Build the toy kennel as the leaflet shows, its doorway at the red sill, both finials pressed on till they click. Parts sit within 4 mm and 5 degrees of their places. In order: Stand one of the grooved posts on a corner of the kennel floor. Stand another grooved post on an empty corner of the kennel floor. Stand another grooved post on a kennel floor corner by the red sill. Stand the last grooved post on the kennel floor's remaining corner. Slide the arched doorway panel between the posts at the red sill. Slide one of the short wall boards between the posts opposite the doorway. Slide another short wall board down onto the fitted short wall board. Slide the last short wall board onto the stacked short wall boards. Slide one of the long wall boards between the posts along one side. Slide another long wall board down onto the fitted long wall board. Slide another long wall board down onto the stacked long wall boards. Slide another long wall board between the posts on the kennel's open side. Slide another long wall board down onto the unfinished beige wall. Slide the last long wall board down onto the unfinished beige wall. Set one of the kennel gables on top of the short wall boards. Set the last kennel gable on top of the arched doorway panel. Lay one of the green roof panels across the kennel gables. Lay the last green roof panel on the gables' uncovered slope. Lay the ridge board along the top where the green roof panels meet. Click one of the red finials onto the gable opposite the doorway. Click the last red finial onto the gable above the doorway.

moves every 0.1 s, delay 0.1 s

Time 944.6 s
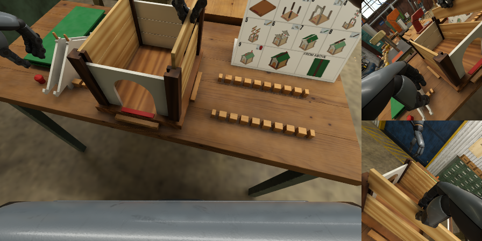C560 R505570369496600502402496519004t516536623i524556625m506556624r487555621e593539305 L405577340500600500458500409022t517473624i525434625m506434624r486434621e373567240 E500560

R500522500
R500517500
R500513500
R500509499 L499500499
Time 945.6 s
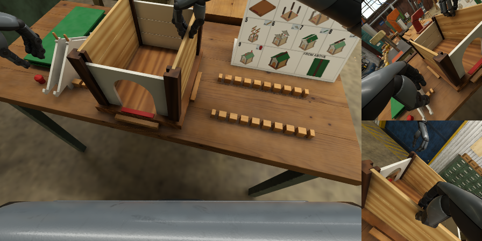C560 R505580369497600502402496519004t517535624i524556625m506556624r487555621e594543305 L404577340500600500458500409022t517473624i525434625m506434624r486434621e373567240 E500560

Rt500499500i500501500m500501500r500501500
Rt500499500i500502500m500502500r500502500
R501501500t500499500i500502500m500503500r500503500 L501500501
R501500500t500496499i501507499m500506500r499506500
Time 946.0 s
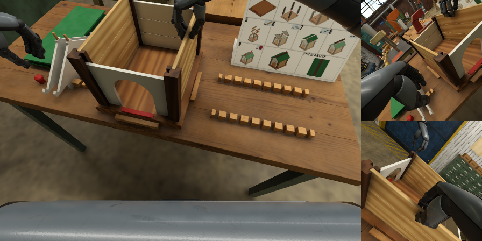C560 R505580369497600502402496519010t516533624i525559625m506558624r486557621e594544305 L404577340500600500458500409022t517473624i525434625m506434624r486434621e373567240 E500560

Rt500492499i501508499m500508500r499509500
Rt500495500
Ri500503500
hold
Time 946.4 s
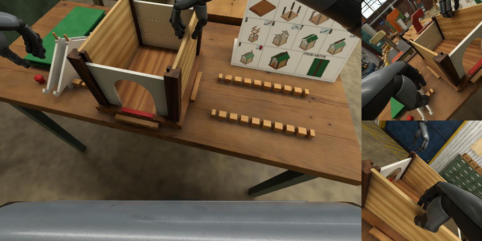C560 R505580369497600502402496519023t516527624i525566625m506566624r486566621e594543305 L405577341500600500458500409022t517473624i525434625m506434624r486434621e373567241 E500560

hold
E500492
E500471
E500446
E500433
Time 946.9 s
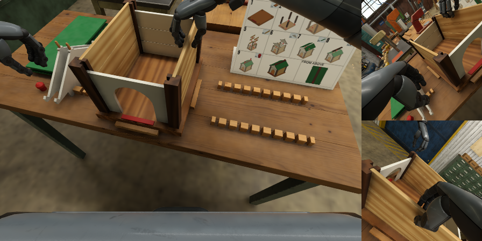C554 R505581368497600502402496519023t516527624i525567625m506566624r486566621e594545303 L405579339500600500458500409022t517473624i525434625m506434624r486434621e373569239 E500555

E500442
hold
hold
hold
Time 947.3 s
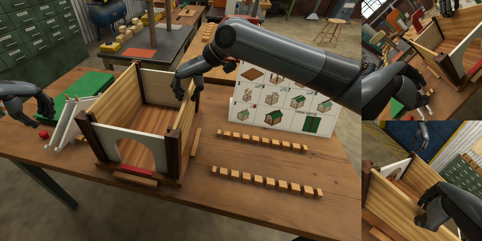C543 R505585365497600502402496519023t516527624i525567625m506566624r486566621e594549301 L405583337500600500458500409022t517473624i525434625m506434624r486434621e373572237 E500543

hold
hold
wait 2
R501487500e499490500 L499499508500496500500t500497500i500501500r500501500
R504474499500501500500 L498499517500491500500t501493498i500503499m500502499e498488509
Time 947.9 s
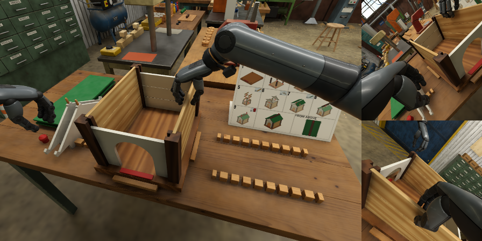C543 R505583365496600502402496519023t516527624i525567625m506566624r486566621e594547301 L404582338500600500460500408021t517472624i525434625m506434624r486434621e373572238 E500543

R518468495500505500500 L497500525500486500500t500499500i500501500m500501500e497479512
R534469489499510500500 L497500530500483500500e498477518
R545473486499514499500 L498500533500481500500e499479521
R549476485499515499500 L498498534501481500500
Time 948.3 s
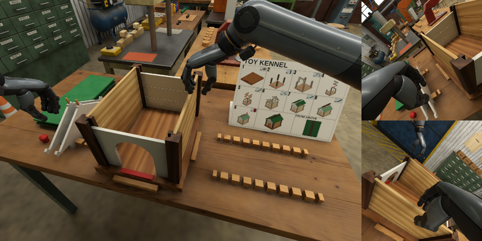C543 R517570362497600502405497532023t516527624i525567625m506566624r486566621e604540292 L403583350501600499483499401019t517471624i525435625m506435624r486435621e372563245 E500543

R551483484499515500500 L496499535501481501500t500501500
R551490484499515500500 L495500535501481500500
R552495485499515499500 L495501535501480500500
R553499485499514499500 L496501534501480500500
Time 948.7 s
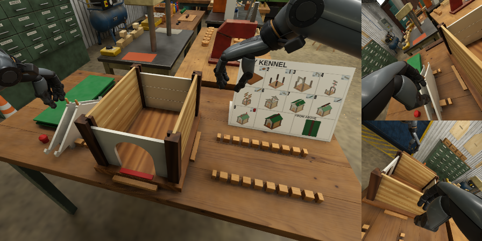C543 R540565355498600502415497553023t516527624i525567625m506566624r486566621e617536274 L401583365501600500512500401020t517471624i525435625m506435624r486435621e375560258 E500543

R553500484499514499500 L496500534501481501500
R553500484499515500500 L495500534500481501500
R554502484499515500500 L494500535500481500500
R553506484499515499500 L493500535501481500500
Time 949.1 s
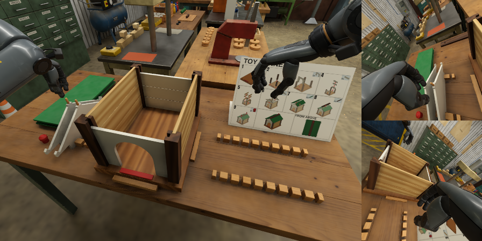C543 R563565348498600502429497570023t516527624i525567625m506566624r486566621e623531253 L398583380501600499539499408020t517471624i525435625m506435624r486435621e382564275 E500543

R551513484499515499500 L492500534501481501500
R548521485499515499500 L491500533500481501500
R544528487499514500500 L491501533500481501500
R539531489499513500500 L490501532501481501500
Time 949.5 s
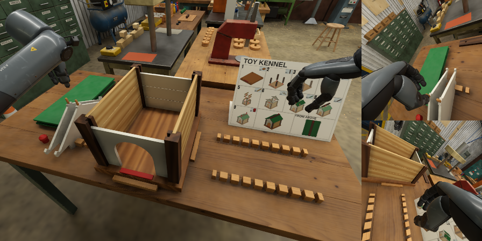C543 R584574342499600501446499584023t516527624i525567625m506566624r486566621e621524235 L394582395501600500563499423020t517471624i525435625m506435624r486435621e394563290 E500543

R531527492499511499500 L491503529501481501500
R522520494499508499500 L491505524500481500500
R511510496500505500500 L492510513500481500500
R503503498 L493515503501481501500
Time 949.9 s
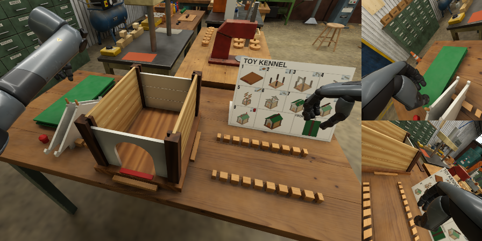C543 R594582338500600500457499590023t516527624i525567625m506566624r486566621e619522229 L390584404501600500582499443020t517471624i525435625m506435624r486435621e407560301 E500543

R500500499500500499500 L492520492501481501500
L492524484500482500500
L494530482500484500500
L495533485500487500500e493515493
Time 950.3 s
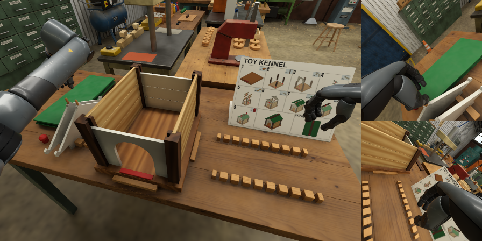C543 R594583338500600500457500590023t516527624i525567625m506566624r486566621e620522230 L387595399500600501595500467020t517471624i525435625m506435624r486435621e407565301 E500543

Re501502499 L498531491500492500500
L500525496499496500500
L501515499
L500505500500500500500
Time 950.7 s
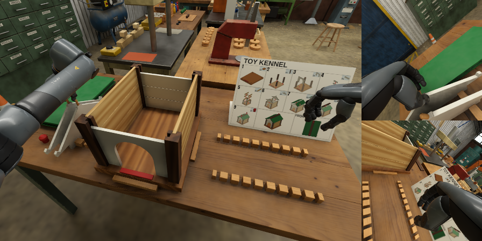C543 R594582338500600500457500590023t516527624i525567625m506566624r486566621e620522230 L387605397500600500597500475020t517471624i525435625m506435624r486435621e407569299 E500543

hold
hold
hold
hold
L501507500
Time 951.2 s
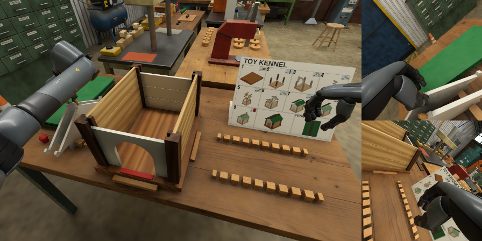C543 R594582338500600500457500590023t516527624i525567625m506566624r486566621e620522230 L387605397500600500597500475020t517471624i525435625m506435624r486435621e407570299 E500543

L501514500
L500517500
L500516501
L500513500
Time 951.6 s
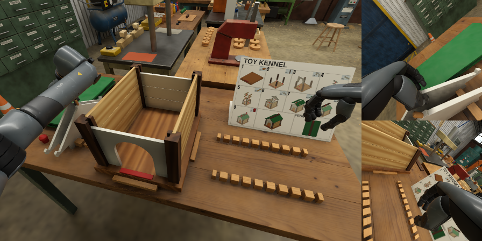C543 R594583338500600500457500590023t516527624i525567625m506566624r486566621e620522230 L387611397500600500597500475020t517471624i525435625m506435624r486435621e407572299 E500543

L500509500
L500504500
hold
hold
